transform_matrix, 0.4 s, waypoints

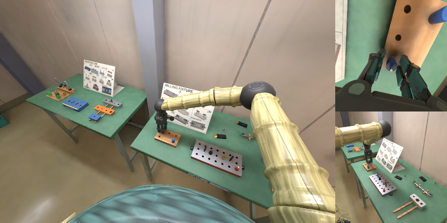R 675 196 899, -1 -1 -100, -98 18 1, 37. Base. Camera 130 20 1642, 69 17 -70, 24 -97 0
matrix: -0.182 -0.983 -0.006 0.675 -0.983 0.182 -0.006 0.196 0.007 0.005 -1.000 0.899; gripper: 0.037
base: 0.000 0.000 0.000

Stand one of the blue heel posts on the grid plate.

matrix: -0.181 -0.983 -0.006 0.675 -0.983 0.181 -0.005 0.196 0.006 0.005 -1.000 0.898; gripper: 0.013
